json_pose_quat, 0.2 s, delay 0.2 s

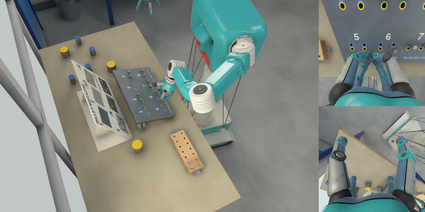R 322 -399 215, 0 0 -100, 0 100 0, 126, tips 0 -73 123, 72 0 123, 0 72 123, -72 0 123. L 392 199 104, 33 6 -94, 77 -59 24, 7, tips 0 8 123, 9 0 123, 0 -12 123, -10 0 123. Base. Camera 625 998 1303, -14 -52 -84, -97 26 0
{"right": {"position": [0.322, -0.399, 0.215], "rotation": [0.001, 0.000, -1.000, 0.000], "gripper": 0.126, "thumb": [0.000, -0.073, 0.123], "index": [0.072, 0.000, 0.123], "middle": [0.000, 0.072, 0.123], "ring": [-0.072, 0.000, 0.123]}, "left": {"position": [0.392, 0.199, 0.104], "rotation": [0.051, 0.876, 0.451, 0.163], "gripper": 0.007, "thumb": [0.000, 0.008, 0.123], "index": [0.009, 0.000, 0.123], "middle": [0.000, -0.012, 0.123], "ring": [-0.010, 0.000, 0.123]}, "base": [0.000, 0.000, 0.000]}

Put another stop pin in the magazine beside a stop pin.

{"left": {"position": [0.398, 0.174, 0.096], "rotation": [0.056, 0.875, 0.451, 0.168], "gripper": 0.000, "thumb": [0.000, -0.004, 0.116], "index": [-0.007, -0.001, 0.113], "middle": [0.000, 0.006, 0.113], "ring": [0.006, -0.001, 0.113]}}
